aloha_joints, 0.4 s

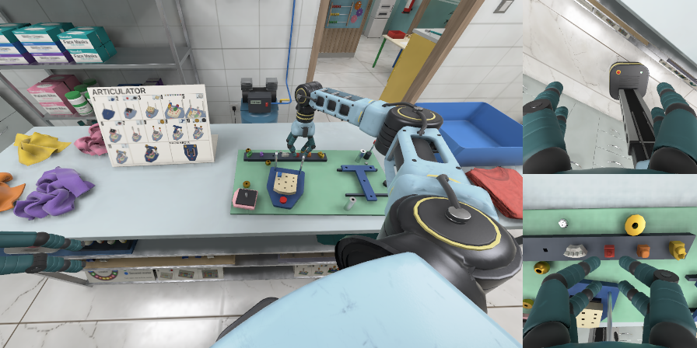R joints 76 64 -83 66 -88 88 -54, 492 -469 69, -12 8 -99, -56 -83 0, 22, tips 18 -19 131, 19 19 131, -19 19 131, -19 -19 131. L joints 125 65 -100 128 -65 98 -27, 350 216 275, 0 0 -100, 0 -100 0, 112, tips 19 66 131, 19 -66 131, -19 -66 131, -19 66 131. Torso joints 738. Base. Head -33 50. Camera 118 -43 574, 54 -35 -76, -55 -84 0
[2.177, 1.134, -1.749, 2.230, -1.141, 1.709, -0.467, 1.00, 0.019, 0.066, 0.131, 0.019, -0.066, 0.131, -0.019, -0.066, 0.131, -0.019, 0.066, 0.131, 1.325, 1.110, -1.456, 1.149, -1.545, 1.543, -0.945, 0.20, 0.018, -0.019, 0.131, 0.019, 0.019, 0.131, -0.019, 0.019, 0.131, -0.019, -0.019, 0.131, 0.738, 0.000, 0.000, 0.000, -0.580, 0.868]

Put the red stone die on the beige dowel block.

[2.177, 1.134, -1.749, 2.229, -1.141, 1.709, -0.467, 1.00, 0.019, 0.066, 0.131, 0.019, -0.066, 0.131, -0.019, -0.066, 0.131, -0.019, 0.066, 0.131, 1.320, 1.111, -1.457, 1.153, -1.547, 1.533, -0.943, 0.20, 0.018, -0.019, 0.131, 0.019, 0.019, 0.131, -0.019, 0.018, 0.131, -0.019, -0.018, 0.131, 0.738, 0.000, 0.000, 0.000, -0.580, 0.868]
